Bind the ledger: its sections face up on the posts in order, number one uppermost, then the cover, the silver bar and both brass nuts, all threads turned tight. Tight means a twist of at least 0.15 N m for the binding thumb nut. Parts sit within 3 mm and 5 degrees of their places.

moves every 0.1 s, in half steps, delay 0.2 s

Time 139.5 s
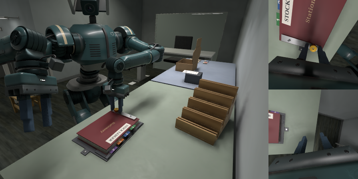C524 R439561325514590458483461410046e363530372 L479593401499600500406499535032e528535457

L500500500500390500500
L500500500500398500500
L500500500500434500500
L500500500
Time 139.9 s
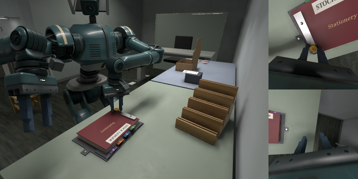C524 R439561325514590458483461410046e363530372 L479593401500600501416500446028e528538457

hold
hold
hold
hold
L500500500500546500472
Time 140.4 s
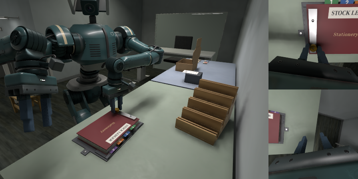C524 R439561325514590458483461410046e363530372 L479593401500600501428500431028e528538458

L500500500500592500500
L500500500500610500500
L500500500500612500500
L500500500500612500500
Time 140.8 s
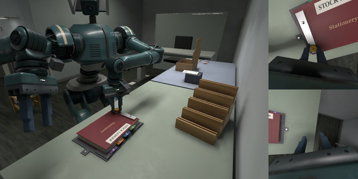C524 R439561325514590458483461410046e363530372 L479593401500600501402500478023e528536457

L500500500500608500500
L500500500500598500500
L500500500500586500500
L500500500500570500500
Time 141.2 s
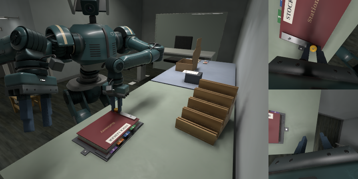C524 R439561325514590458483461410046e363530372 L479593401500600501416500554022e528534457

L500500500500558500500
L500500500500548500500
L500500500500540500500
L500500500500538500500
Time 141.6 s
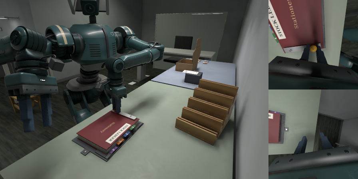C524 R439561325514590458483461410046e363530372 L479593401500600501445500584022e528533457

L500500500500538500500
L500500500500536500500
L500500500500536500500
L500500500500538500500
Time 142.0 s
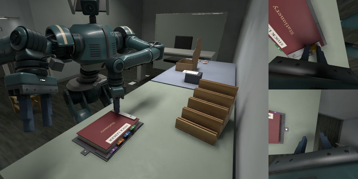C524 R439561325514590458483461410046e363530372 L479593401500600500471500596022e528532457

L500500500500538500500
L500500500500536500500
L500500500500536500500
L500500500500538500500e501506502
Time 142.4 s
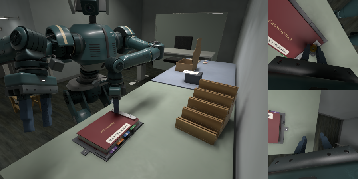C524 R439561325514590458483461410046e363530372 L479593401500600500499500600021e528532457

L500500500500538500500
L500500500500538500500
L500500500500538500500
L500500500500538500500
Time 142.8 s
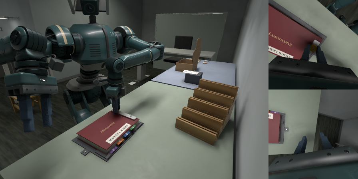C524 R439561325514590458483461410046e363530372 L479593401500600500526500597021e528532457

L500500500500538500500
L500500500500538500500
L500500500500536500500
L500500500500528500500
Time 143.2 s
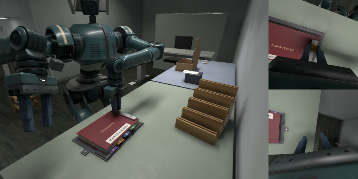C524 R439561325514590458483461410046e363530372 L479593401500600500552500586021e528532457

L500500500500520500500
L500500500500516500500
L500500500500514500500
L500500500500498500500
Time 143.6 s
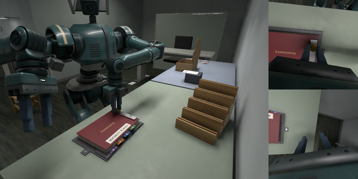C524 R439561325514590458483461410046e363530372 L479593401500600500566500575021e528531457

hold
hold
hold
hold
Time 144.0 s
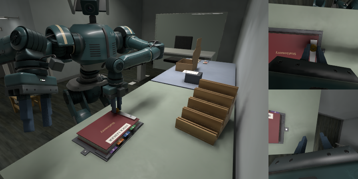C524 R439561325514590458483461410046e362530372 L479593401500600500567500574021e528531457

L500500500500518500500
L500500500500534500500
L500500500500528500500
L500500500500514500500
hold
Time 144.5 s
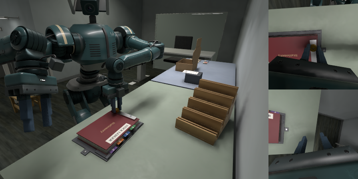C524 R439561325514590458483461410046e363530372 L479593401500600500576500565021e528531457

hold
L500500500500502500512
hold
hold
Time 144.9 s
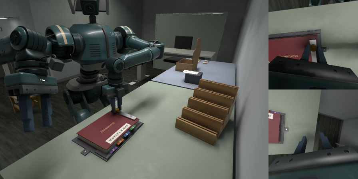C524 R439561325514590458483461410046e363530372 L479593401500600500578500563023e528531457

hold
L500498500500502500513
L500488500
L501476502500498500500
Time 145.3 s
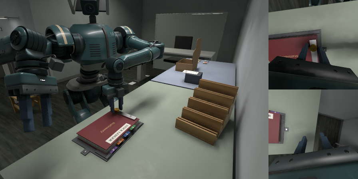C524 R439561325514590458483461410046e363530372 L479593401500600500579500562037e528531457

L515462512498490499500
L531452523494480500500
L556452540489464501500
L574456555487450501500
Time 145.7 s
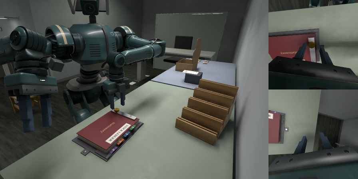C524 R439561325514590458483461410046e363530372 L482586404500600498574501567046e533527460

L588462565485444500500
L593470569485442500500
L597480570485442500500
L597488570485440500500
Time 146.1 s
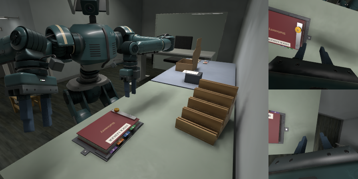C524 R439561325514590458483461410046e362530372 L498578415502599488547509588046e545523473

L599492570487440501500
L601496571487442501500
L601498571487442501500
L601498571487442501500
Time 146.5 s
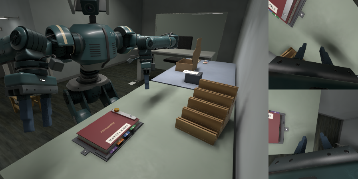C524 R439561325514590458483461410046e362529372 L519575431509598480504520598046e558522498

L602500567489442501500
L606502560493440502500
L611508549497442505500
L616514539500444508500
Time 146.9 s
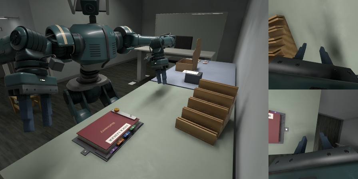C524 R439561325514590458483461410046e362529372 L541575446518596477462528588046e561524525

L615516533499444510500
L616516531499444512500e495500517
L614518529501444513500e499500504
L611518526501446511500e502500492
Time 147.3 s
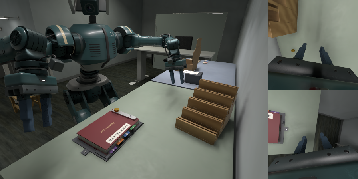C524 R439561325514590458483461410046e362529372 L566578454519597484426525563046e559526537

L600524512503452511500
L591528500503460513500
L584534489505464514500
L577536481505468514500
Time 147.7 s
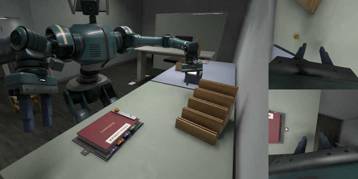C524 R439561325514590458483461410046e363530372 L590583459514599492406516530046e559526536

L572536478505470514500
L567532481505472514500
L548524484504480509500
L530516487503488505500
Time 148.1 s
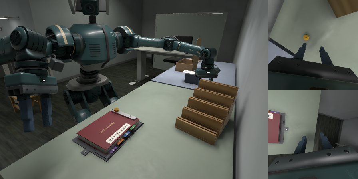C524 R439561325514590458483461410046e363530372 L607590456504600498400504506046e561529520

L515508492
hold
hold
L500500500500500500500
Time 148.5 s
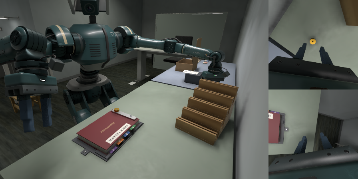C524 R439561325514590458483461410046e363530372 L613593454500600500400500498046e559531506

L500500500
hold
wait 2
L501514496500500500496
L505528491500500500492
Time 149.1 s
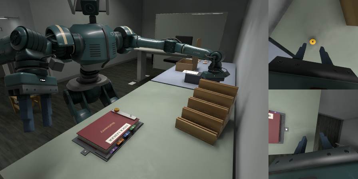C524 R439561325514590458483461410046e363530372 L613593454500600500400500498046e559531506

L505538491
L504540493
L501534496
L501522498
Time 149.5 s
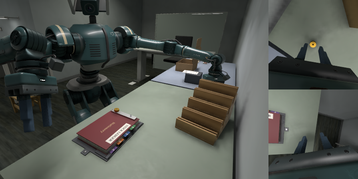C524 R439561325514590458483461410046e363530372 L613598453500600500400500498038e558533502

L500510500
hold
hold
L500500500500500500462
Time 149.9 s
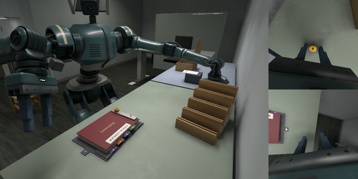C524 R439561325514590458483461410046e363530372 L613604452500600500400500498038e557536500

hold
hold
hold
hold
hold
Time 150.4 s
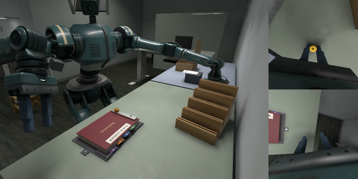C524 R439561325514590458483461410046e363530372 L613604452500600500400500498022e557536500

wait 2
L500486500
L498472501500498500500
L484454506497492497500
L464446509495486495500
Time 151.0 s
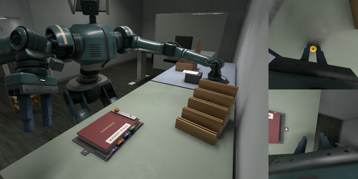C524 R439561325514590458483461410046e363530372 L613602452500600500400500497021e558534502

L446448515492478492500
L433460517490474491500
L424464519488470491500
L411462515486464490500
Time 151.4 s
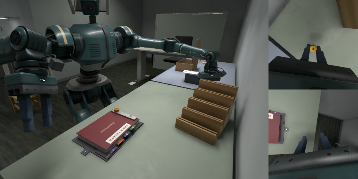C524 R439561325514590458483461410046e363530372 L606592454505600497401504487021e560530516

L398464508486460492500
L391470491485458496500
L388474476483458502500
L389478466482458505500e501496496
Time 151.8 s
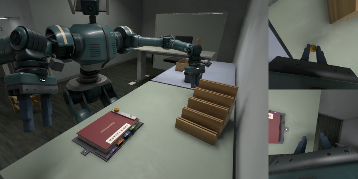C524 R439561325514590458483461410046e363530372 L588584457515598490408510462021e559528535

L389480460482458505500e505492481
L389480458482458505500
L392484454483458508500
L399490446489458511500
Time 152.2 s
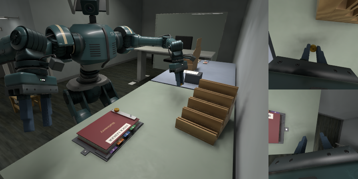C524 R439561325514590458483461410046e363530372 L564579450518597482425502434021e559527535

L404496435494458515500
L411502424499456518500
L414506419501456519500
L415506417503456519500e475510379
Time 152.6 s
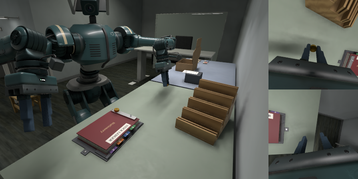C524 R439561325514590458483461410046e363530372 L539576436517596480453490412021e560529512

L415506417503456519500e466508387
L418508420503456519500e460506396
L421510423504460518500e453512405
L430510427505466512500
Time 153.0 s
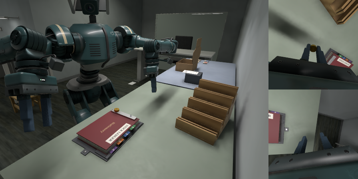C524 R439561325514590458483461410046e362529372 L523578420510599486482488402021e555530492

L439512436506470508500
L447516442507474506500
L451516443507476504500
L454516446507478504500
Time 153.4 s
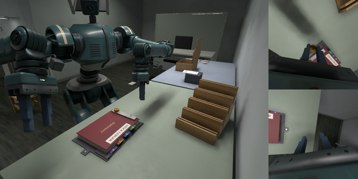C524 R439561325514590458483460410046e363529372 L507580405503600492510492401021e544532472

L459514454507482504500
L470510467506488502500
L482506481502492501500
L494502492
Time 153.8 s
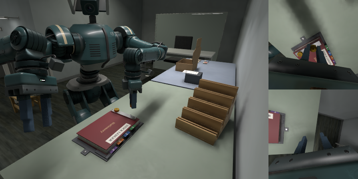C524 R439561325514590458483461410046e363530372 L497584393500600499526499403021e531533460

L499500498
hold
hold
L502504501
L504510499
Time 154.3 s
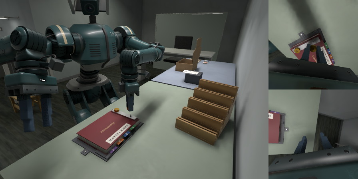C524 R439561325514590458483461410046e363530372 L495585391500600500530500404021e528534457

L504516499501500498500
L504520501
L504520501
L504518501
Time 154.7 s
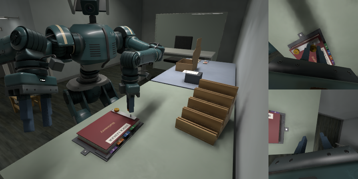C524 R439561325514590458483461410046e363529372 L495587390501600500530500404021e528534457

L502514501
L500512500
L500512500
L500512500
